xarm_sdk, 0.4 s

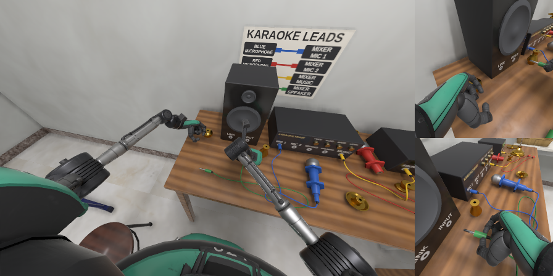R 505 -61 59, 50 22 -84, 6 -97 -22, 3, tips 18 34 106, 19 57 108, 7 45 63, -10 43 56, -22 42 51. L 556 171 61, -20 -49 -85, -93 37 0, 14, tips 17 -26 107, 17 -67 108, 7 -44 74, -10 -40 66, -21 -39 59. Base. Head 14 45. Camera 102 20 595, 65 17 -74, 24 -97 -1
right.set_servo_cartesian([504.9, -61.1, 58.8, -165.3, -29.9, -3.9])
right.set_gripper_position(24)
right.move_thumb(18.1, 33.6, 106.1)
right.move_index(18.6, 57.4, 107.8)
right.move_middle(6.6, 45.2, 62.8)
right.move_ring(-10.2, 42.6, 55.9)
right.move_little(-21.9, 41.8, 50.6)
left.set_servo_cartesian([556.0, 171.0, 61.3, 179.9, -31.8, -111.7])
left.set_gripper_position(125)
left.move_thumb(17.2, -26.4, 106.7)
left.move_index(17.2, -67.4, 108.2)
left.move_middle(6.5, -43.6, 74.0)
left.move_ring(-9.9, -40.0, 66.5)
left.move_little(-21.5, -39.3, 59.3)
base.move(0.0, 0.0, 0.0)
head.move(14.0, 45.0)

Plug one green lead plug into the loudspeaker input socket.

right.set_servo_cartesian([517.6, -66.5, 43.5, -164.5, -29.6, -9.2])
right.set_gripper_position(0)
right.move_thumb(18.7, 41.5, 102.1)
right.move_index(20.4, 48.0, 102.7)
right.move_middle(6.6, 44.4, 62.6)
right.move_ring(-10.6, 42.1, 56.6)
right.move_little(-21.5, 41.8, 50.5)
left.set_servo_cartesian([555.8, 171.1, 61.5, 179.9, -31.8, -111.7])
left.set_gripper_position(124)
left.move_thumb(17.2, -26.3, 106.7)
left.move_index(17.2, -67.3, 108.3)
left.move_middle(6.5, -43.7, 73.6)
left.move_ring(-9.8, -40.2, 65.8)
left.move_little(-21.4, -39.3, 59.7)
